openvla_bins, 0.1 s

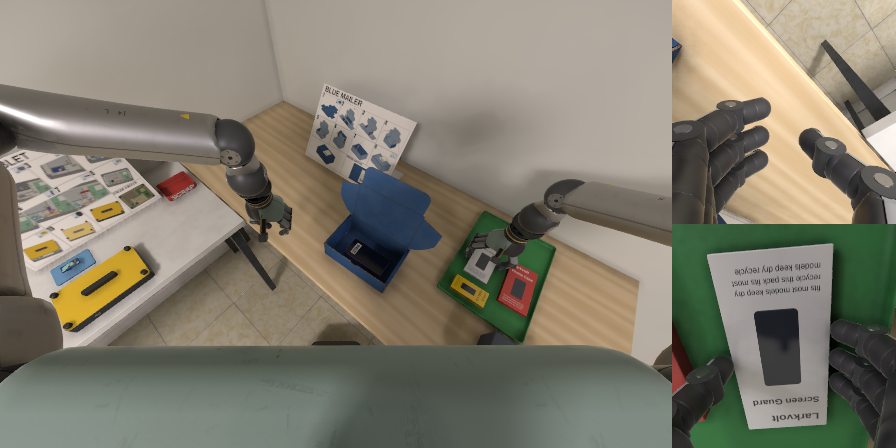R 492 112 740, 0 54 84, -76 -55 35, 72, tips 0 -48 145, 23 42 146, 0 42 146, -23 43 147. L -178 2 653, -2 41 91, -100 2 -3, 22, tips 0 21 145, 23 -19 147, 0 -19 147, -23 -19 147. Base. Head 0 56. Camera 698, 0 -56 -83

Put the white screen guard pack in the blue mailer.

128 128 128 128 128 128 116 128 131 128 128 130 128 128 126 128 128 130 127 128 128 128 128 128 128 45 128 128 128 128 128 128 128 128 128 128 128 128 128 128 128 128 128
